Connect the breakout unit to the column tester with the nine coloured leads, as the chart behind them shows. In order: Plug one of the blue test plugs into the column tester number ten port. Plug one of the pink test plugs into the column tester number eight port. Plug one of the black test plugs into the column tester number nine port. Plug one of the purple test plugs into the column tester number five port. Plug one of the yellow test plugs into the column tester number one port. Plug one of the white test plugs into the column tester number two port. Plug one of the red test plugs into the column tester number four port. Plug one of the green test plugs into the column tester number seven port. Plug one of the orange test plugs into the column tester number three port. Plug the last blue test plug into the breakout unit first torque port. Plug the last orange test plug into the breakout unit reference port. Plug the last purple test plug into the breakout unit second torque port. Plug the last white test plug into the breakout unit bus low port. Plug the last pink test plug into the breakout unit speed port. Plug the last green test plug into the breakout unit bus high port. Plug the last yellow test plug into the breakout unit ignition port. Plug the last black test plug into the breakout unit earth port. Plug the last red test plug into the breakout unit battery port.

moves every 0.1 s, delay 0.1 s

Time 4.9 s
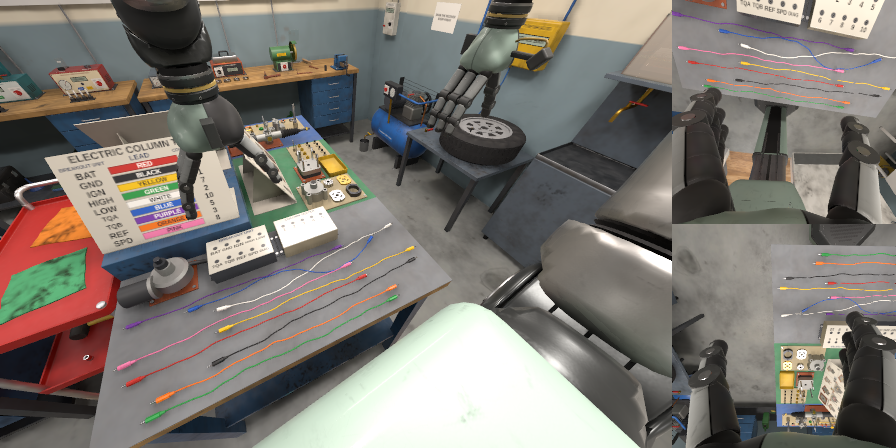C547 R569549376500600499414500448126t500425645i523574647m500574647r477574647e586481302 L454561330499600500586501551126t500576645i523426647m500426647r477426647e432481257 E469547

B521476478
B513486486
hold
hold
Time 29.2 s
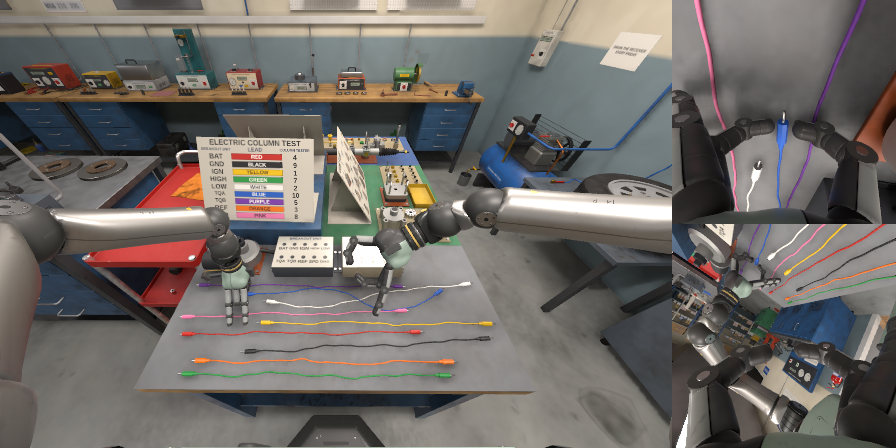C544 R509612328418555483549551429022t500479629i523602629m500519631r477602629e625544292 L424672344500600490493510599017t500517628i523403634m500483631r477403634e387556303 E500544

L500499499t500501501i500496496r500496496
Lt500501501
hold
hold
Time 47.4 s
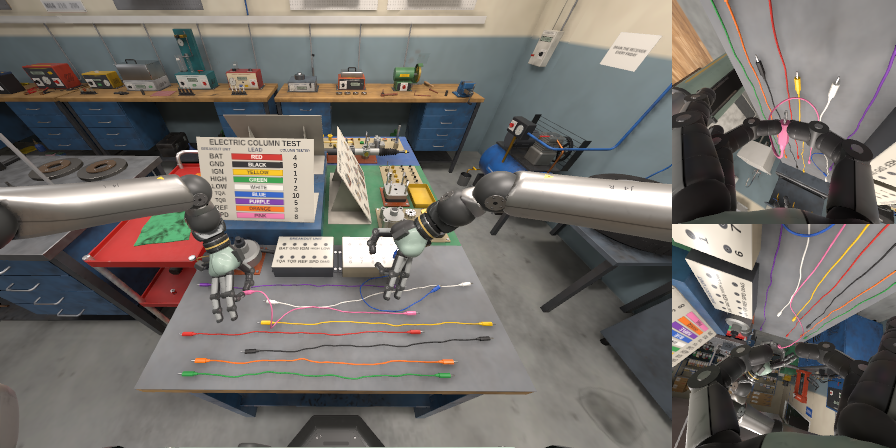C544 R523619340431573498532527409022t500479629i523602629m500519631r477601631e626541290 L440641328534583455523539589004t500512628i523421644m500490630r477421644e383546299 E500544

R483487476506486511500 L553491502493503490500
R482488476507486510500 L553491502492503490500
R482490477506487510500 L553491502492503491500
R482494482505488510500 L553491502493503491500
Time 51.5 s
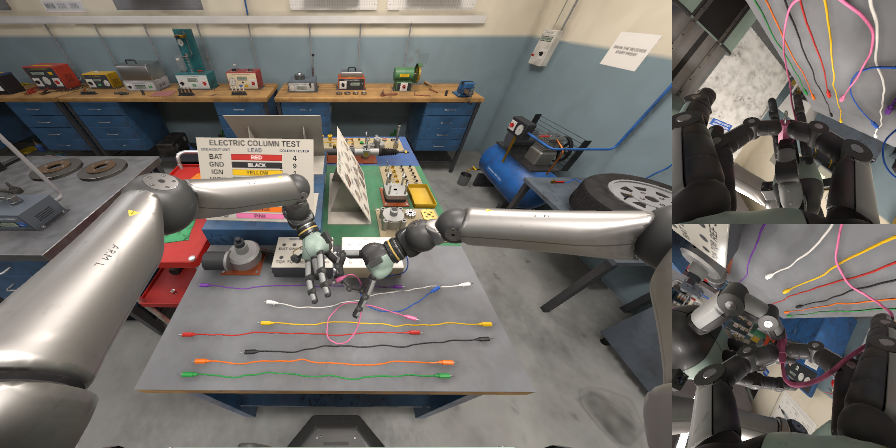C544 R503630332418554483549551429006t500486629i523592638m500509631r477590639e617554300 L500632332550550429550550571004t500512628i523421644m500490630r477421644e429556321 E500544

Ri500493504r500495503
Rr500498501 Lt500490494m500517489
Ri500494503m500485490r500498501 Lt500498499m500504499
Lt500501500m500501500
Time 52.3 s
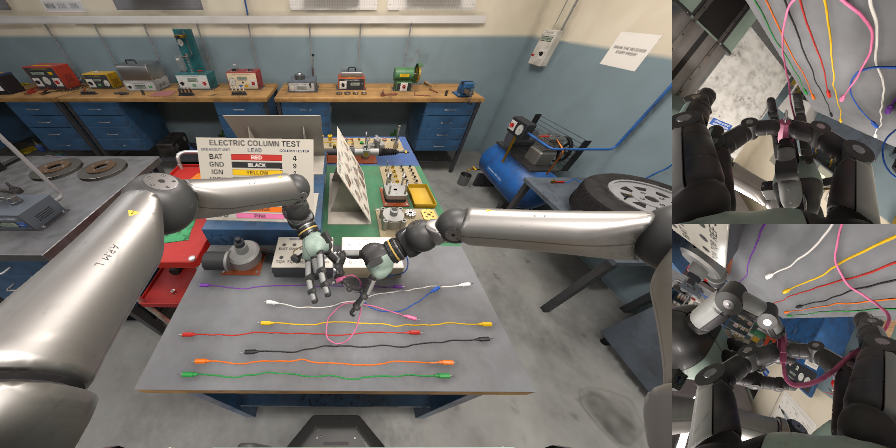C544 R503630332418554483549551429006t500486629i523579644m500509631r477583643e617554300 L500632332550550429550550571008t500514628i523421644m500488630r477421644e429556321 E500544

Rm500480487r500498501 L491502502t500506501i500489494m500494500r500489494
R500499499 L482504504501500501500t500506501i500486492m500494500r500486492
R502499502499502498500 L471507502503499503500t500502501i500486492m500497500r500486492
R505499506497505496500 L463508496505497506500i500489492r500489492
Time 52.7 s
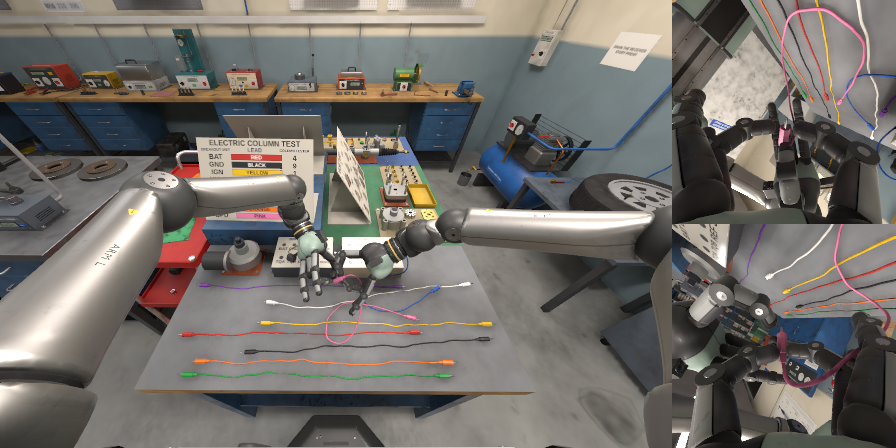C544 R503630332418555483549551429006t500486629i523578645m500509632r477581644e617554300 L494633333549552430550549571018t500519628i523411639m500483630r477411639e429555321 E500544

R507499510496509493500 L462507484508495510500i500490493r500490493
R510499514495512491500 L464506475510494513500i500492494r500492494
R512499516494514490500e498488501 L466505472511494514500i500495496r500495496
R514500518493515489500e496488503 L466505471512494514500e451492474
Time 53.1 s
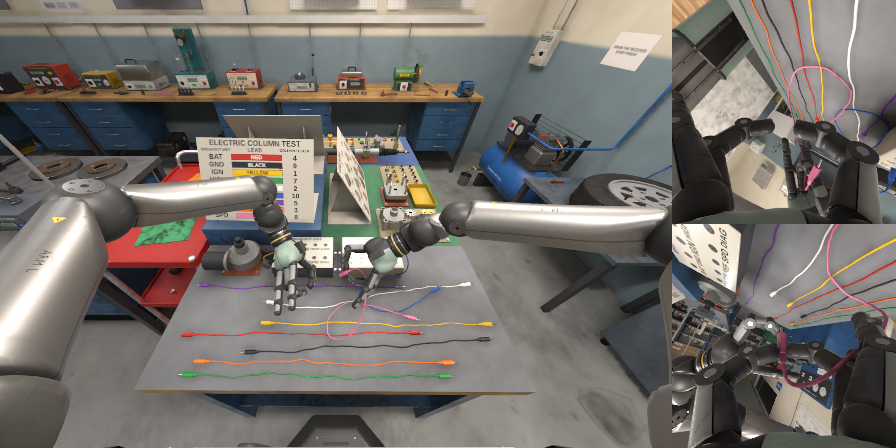C544 R508630338422562490542540419006t500486629i523578645m500509632r477581644e618552299 L479637327545567441536547580018t500519629i523398630m500483630r477398630e407555315 E500544

R515500519493514489500 L467505472512494514500
R514499519493514490500t500513492m500479485r500499500 L468505472511494514500i500498498r500498498
R514500519493515489500 L467506471511494515500
R514500518493514489500r500499500 L466506471511494515500
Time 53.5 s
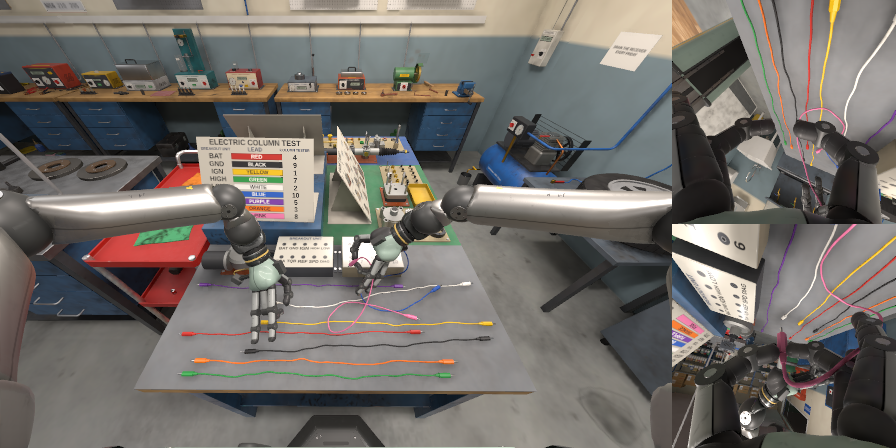C544 R514630347432573499528525407006t500486629i523578645m500509632r477580644e617547300 L464640315533585458519537591018t500519629i523400631m500483630r477400631e387552303 E500544

R514499518493514489500r500498501 L466506471511494515500i500497497r500497497
R514499518493514489500 L467507471511494515500
R514499519494514489500 L467509472511494515500
R514500518494514489500 L469513475510495514500
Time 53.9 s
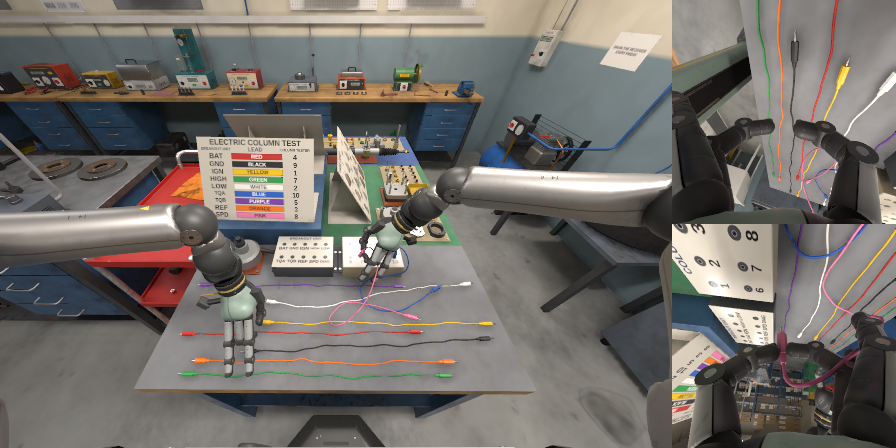C544 R520630355445583503511511401006t500486629i523578645m500509632r477578645e613543303 L449643304516596476504524597018t500519629i523400631m500483630r477400631e376550293 E500544

R514500519493515489500 L472520479509495512500e494503492
R514500519493515490500t500514491m500478484 L479528488507496509500e499511500
R514500519493514489500 L489536499504498506500e504516506
R513504518493513489500 L496536505502499503500
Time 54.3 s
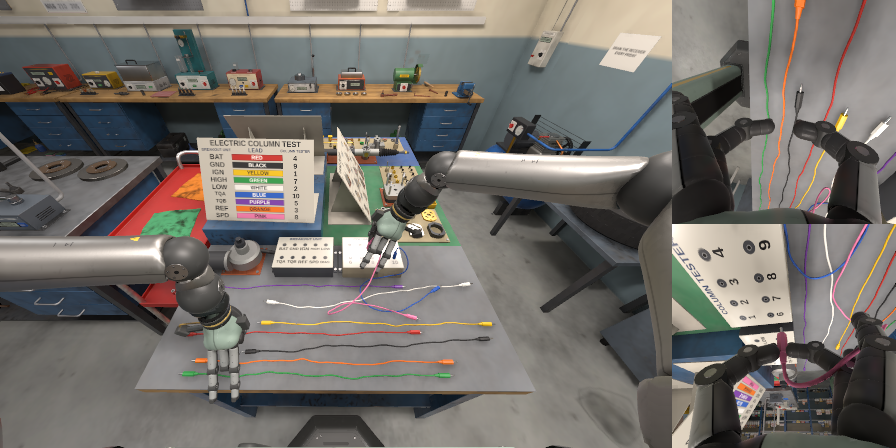C544 R527632364459591504490500400006t500486629i523578645m500509632r477578645e606539308 L438654298502599488495512599018t500519629i523400631m500483630r477400631e372553289 E500544

R511510516495512491500t500515490m500476482 L500527506
R509519511496509494500 L501518503
R505526505498505496500 L501507500
R503528500
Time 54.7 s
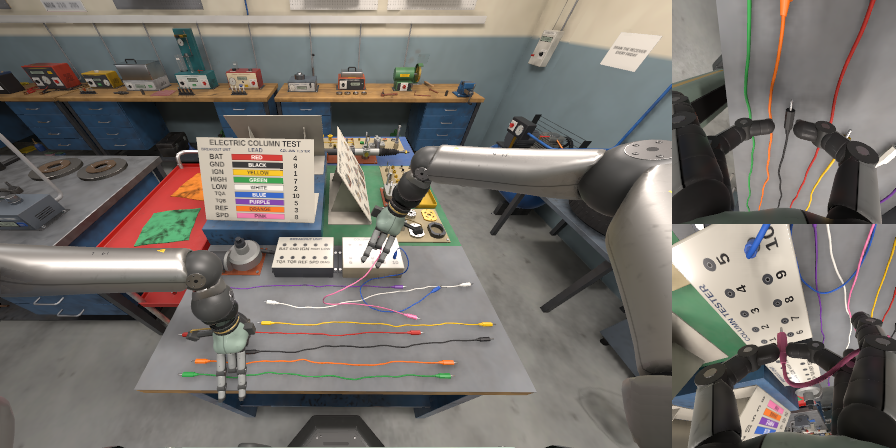C544 R531638370471596502475494403005t500486629i523578645m500509632r477578645e597539312 L437665300500599489494511599018t500519629i523400631m500483630r477400631e375559291 E500544

R501523499 L501499499
R501516499
R500508499
R500501499
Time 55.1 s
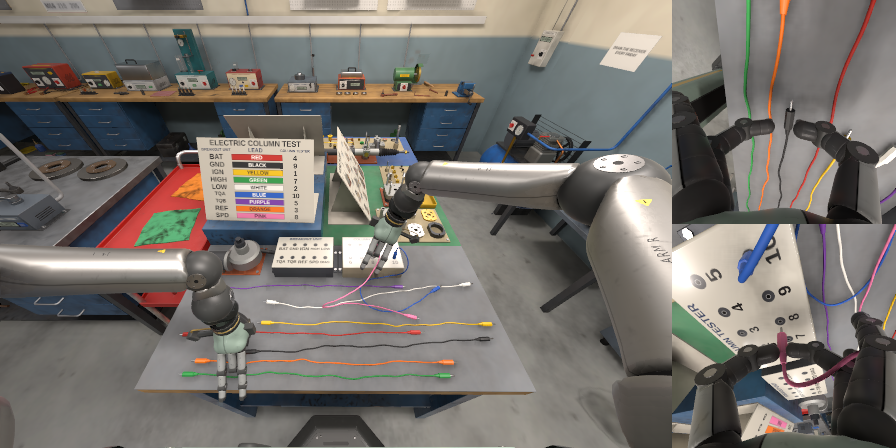C544 R532647370472596502474495403005t500486629i523578645m500509632r477578645e595545314 L437665300500599489494511599018t500519629i523400631m500483630r477400631e375560291 E500544

hold
hold
hold
R501499499
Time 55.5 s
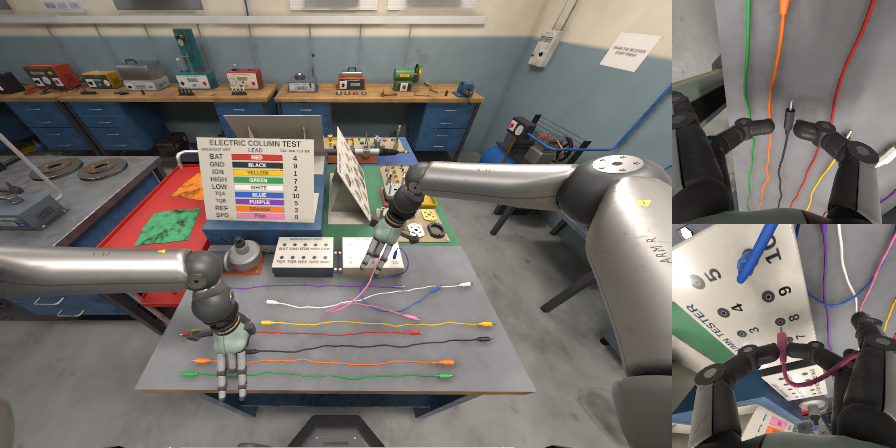C544 R532647370472596502474495403005t500486629i523578645m500509632r477578645e595545314 L437665300500599489494511599018t500519629i523400631m500483630r477400631e375560291 E500544

R502499499 L502499499
hold
hold
hold
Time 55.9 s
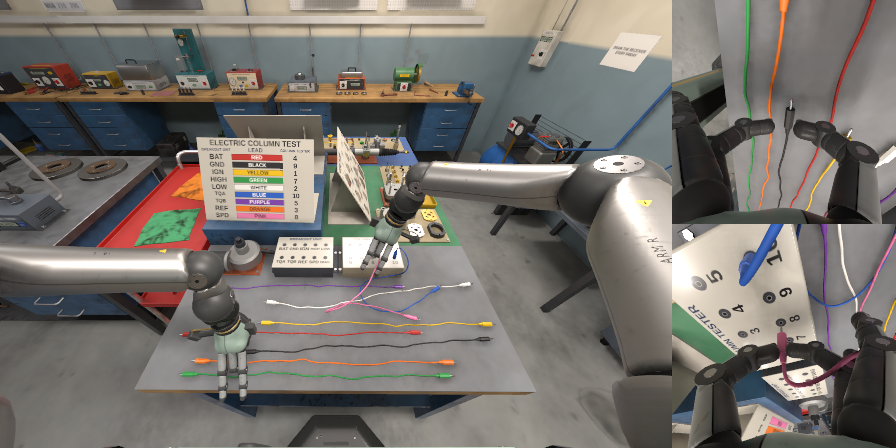C544 R532647370472596502474495403005t500486629i523578645m500509632r477578645e595545314 L438665300500599489494511599018t500519629i523400631m500483630r477400631e375560291 E500544

L500500500
R501501498 L500502500
R501503498 L500504501500501499500
R501504498501501500500 L500505501
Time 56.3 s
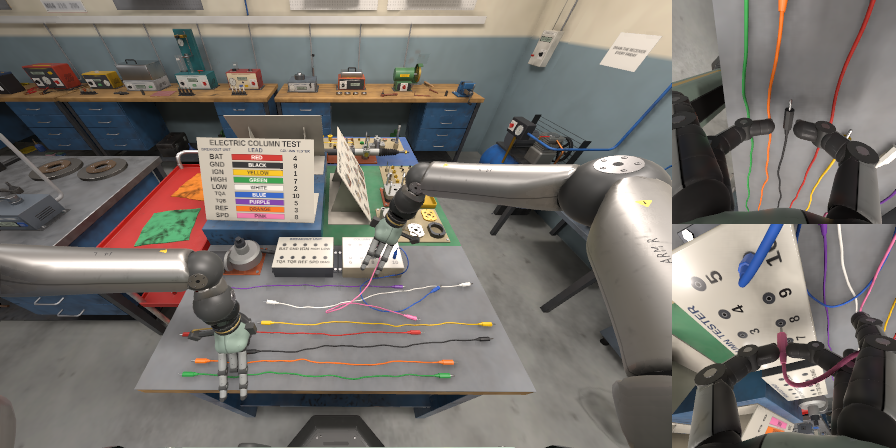C544 R532647370472596502474495403005t500486629i523578645m500509632r477578645e595546314 L438666300500599489494511599018t500519629i523400631m500483630r477400631e375560292 E500544

R500502499 L500505501
R500502499500500500500 L500505500
R501502499 L500505499
R501502498 L500505499
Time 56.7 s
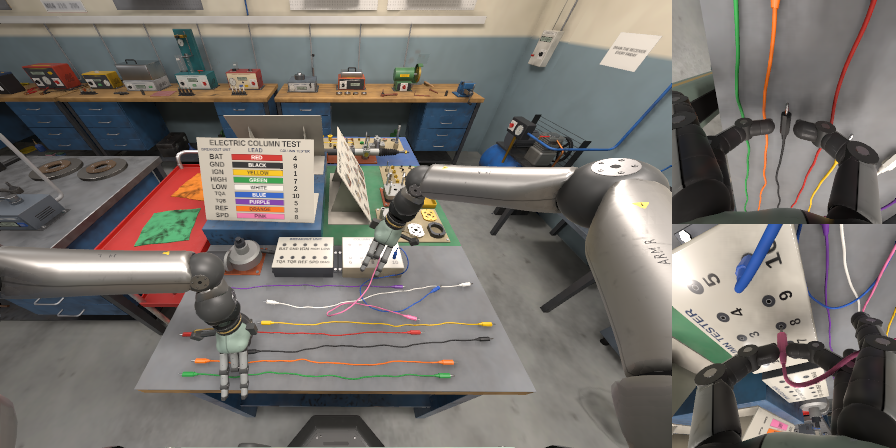C544 R532649370472596503474495404005t500486629i523578645m500509632r477578645e595546314 L438669301501599489495511599018t500519629i523400631m500483630r477400631e375561291 E500544

R501501499 L500505500500501500500
R500502499 L500504500
R500503499 L501504499
R501504499 L501504499
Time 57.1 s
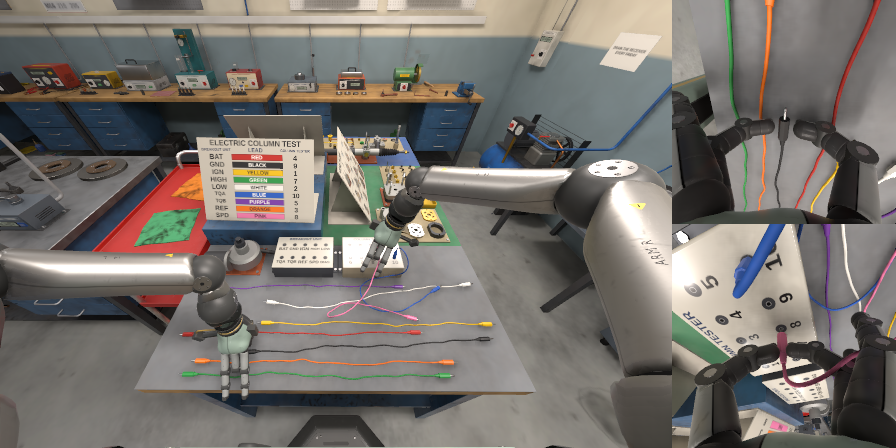C544 R532650370472596503474495404006t500486629i523578645m500509632r477578645e595547314 L437671301501599489496511599018t500519629i523400631m500483630r477400631e376562292 E500544

R501505498t500517489m500474480
R501507498t500518487m500472477e495501502
R501508499t500519487m500471476
R501507499
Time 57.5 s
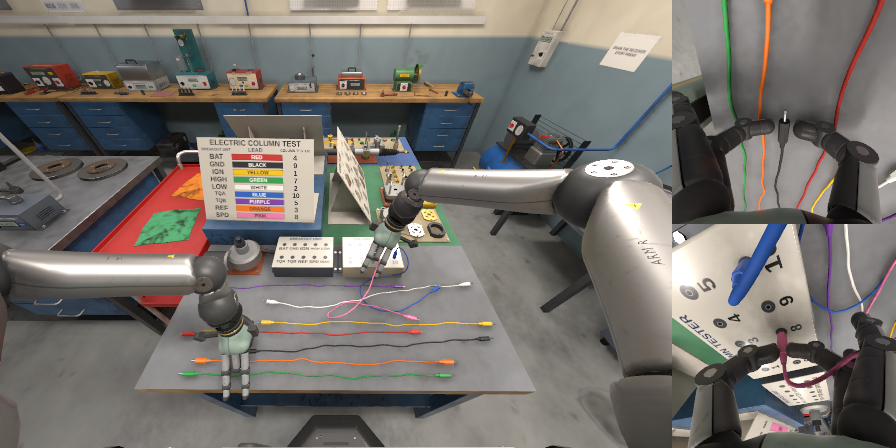C544 R532651371472596503474496404006t500487629i523578645m500510631r477578645e594547315 L438671301501599489496511599018t500519629i523400631m500483630r477400631e376563292 E500544

R501509498
R502511498
R501499499500500500500
hold
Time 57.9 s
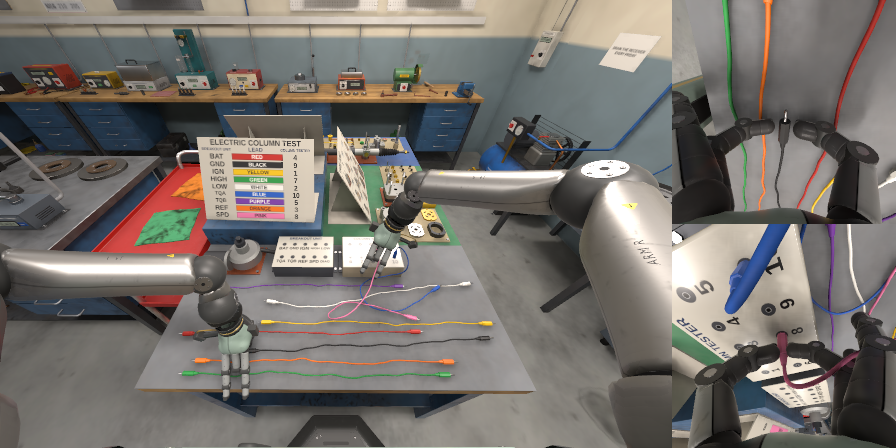C544 R532653371472596503474496404005t500487629i523578645m500510631r477578645e594548316 L438671301501599489496511599018t500518629i523400631m500483630r477400631e376563293 E500544

hold
Lt500501501
hold
Lt500501501
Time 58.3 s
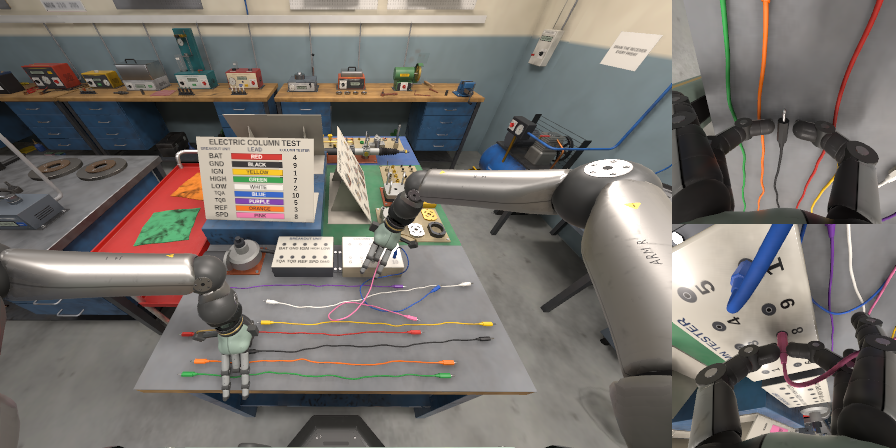C544 R532652370472596503474496404005t500487630i523578645m500510632r477578645e594547315 L438671301501599489496511599018t500518629i523400631m500483630r477400631e376563292 E500544

R501498498500500500500t500517488i500497501m500473479r500498501
R501502498t500514491i500493503m500478484r500496502
R500507498t500510494i500495502m500483489
R501510498i500499501r500499500
R501510498t500512493i500502499m500479487r500501499
R501503498t500514492i500503499m500477485r500502499
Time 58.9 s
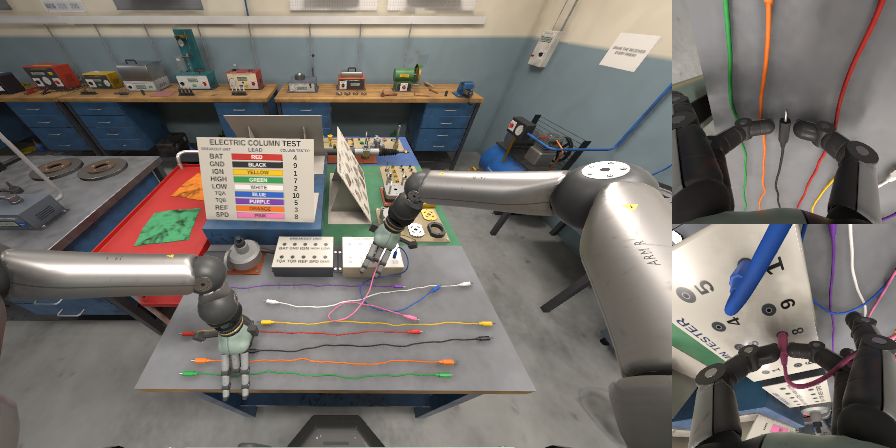C544 R532653371471596504474496404006t500487629i523573647m500510632r477574647e594548315 L438671301501599489496511599018t500519629i523400631m500483630r477400631e376563293 E500544

R501498498t500515491i500503499m500474482r500502499
R500498498t500517489m500472479r500502499
Rt500518488m500471477
Rt500519486m500470475
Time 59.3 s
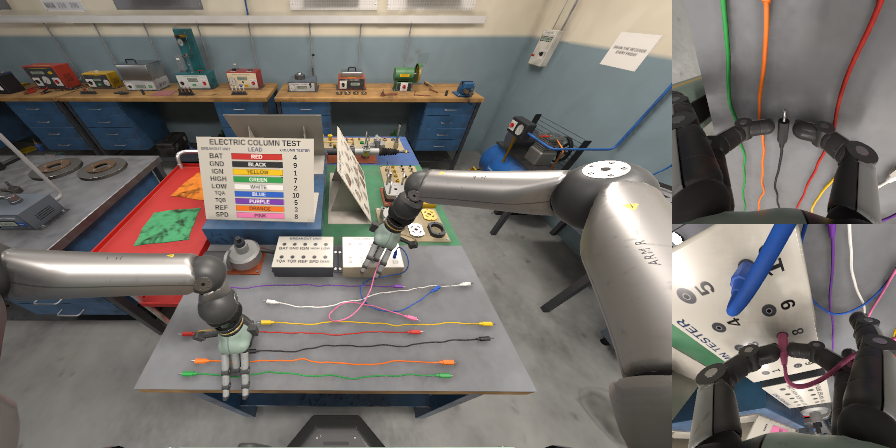C544 R532653371472596503474495404005t500487629i523577646m500510632r477576646e594548315 L438671301501599489496511599017t500518629i523400631m500483630r477400631e376563292 E500544

Rt500517488m500472478
Rt500514491i500497501m500477484r500497501 Lt500502501
Rt500511493m500481487r500496502
Rt500508495i500502499m500485490r500501500 L500494499
R500499498500501500500t500501498i500514493m500496495r500514493 L500488499
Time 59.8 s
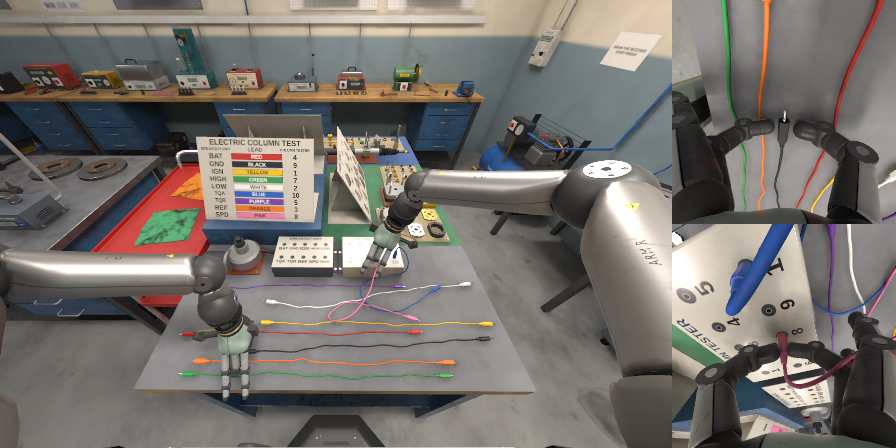C544 R532653370472596503474495404005t500487630i523575646m500510632r477575646e594548315 L438671301501599489496511599018t500519629i523400631m500483630r477400631e376563292 E500544

Rt500494500i500519489m500506498r500520489 L502485498500499500500t500500501
Rt500492501i500515491m500509499r500517490 L504486497500497500500t500499499
R501498498t500492501i500513491m500510500r500513491 L505491497500495500500t500499499
R501497498t500496499i500510492m500508500r500510492 L507496498500494500500
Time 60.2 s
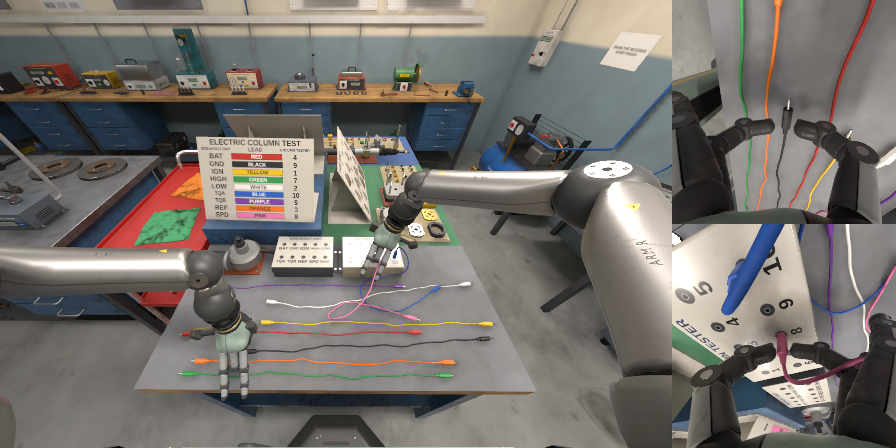C544 R532653370472596503473495404016t500482630i523593636m500516630r477594636e594548315 L439665301501599489493511599019t500519629i523400631m500483630r477400631e375560291 E500544

R496496500i500508494m500503500 L506499498
R490496502t500500499m500499500
R488489500501499501500
R489480496501497502500m500499500
